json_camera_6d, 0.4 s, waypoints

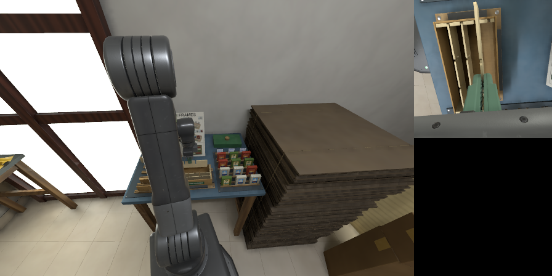R -93 124 751, 0 77 63, -7 -63 77, 2. Base. Camera 1530, 0 -77 -63
{"arm": {"position": [-0.093, 0.124, 0.751], "rotation": [-0.997, 0.042, -0.058, -0.072, -0.633, 0.770], "gripper": 0.002}, "base": [0.000, 0.000, 0.000]}

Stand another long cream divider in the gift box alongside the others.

{"arm": {"position": [-0.075, 0.134, 0.754], "rotation": [-0.997, 0.046, -0.055, -0.072, -0.634, 0.770], "gripper": 0.000}, "base": [0.000, 0.000, 0.000]}
